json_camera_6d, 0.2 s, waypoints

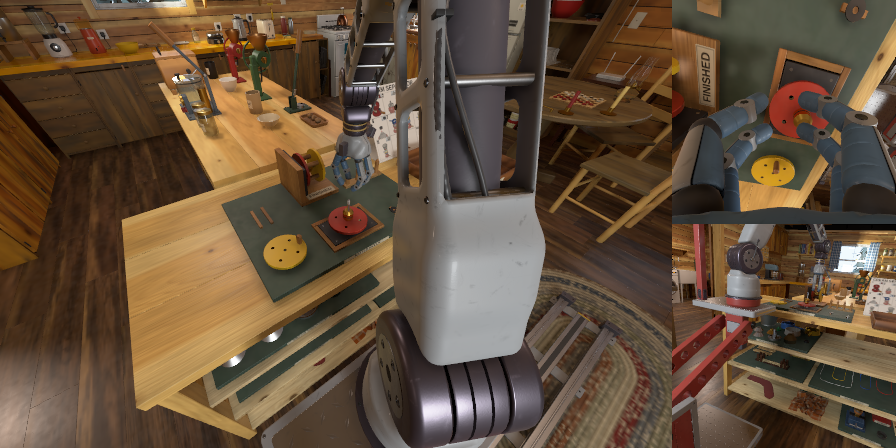R 45 -127 718, -1 71 71, 77 46 -45, 29, tips 18 -23 147, 18 22 146, -18 21 146, -18 -21 146. Base. Head -34 44. Camera 1385, 0 -71 -70
{"arm": {"position": [0.045, -0.127, 0.718], "rotation": [0.640, -0.539, 0.548, 0.769, 0.457, -0.448], "gripper": 0.029, "thumb": [0.018, -0.023, 0.147], "index": [0.018, 0.022, 0.146], "middle": [-0.018, 0.021, 0.146], "ring": [-0.018, -0.021, 0.146]}, "base": [0.000, 0.000, 0.000], "head": [-0.598, 0.775]}

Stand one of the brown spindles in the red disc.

{"arm": {"position": [0.035, -0.161, 0.768], "rotation": [0.743, -0.469, 0.476, 0.669, 0.530, -0.522], "gripper": 0.020, "thumb": [0.018, -0.020, 0.146], "index": [0.018, 0.019, 0.146], "middle": [-0.018, 0.018, 0.146], "ring": [-0.018, -0.018, 0.146]}, "base": [0.000, 0.001, 0.000], "head": [-0.580, 0.778]}
